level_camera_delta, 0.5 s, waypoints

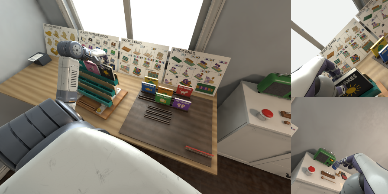R 594 374 47, 32 85 42, 50 -53 68, 96, tips 15 -12 123, 21 106 124, 4 106 125, -13 107 122, -28 104 102. L -244 443 574, 3 98 19, -48 18 -86, 7, tips 16 -35 124, 24 -57 125, 7 -57 126, -10 -42 56, -22 -41 51. Base. Head 37 52. Camera 753, 0 79 61, 100 0 0

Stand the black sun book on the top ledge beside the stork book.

R500500500500500500500t500500500i500500500m500500500r500500500l500500500 L497510501499500498493t501481493i498508497m499510495r500500500l501501500 B500500500
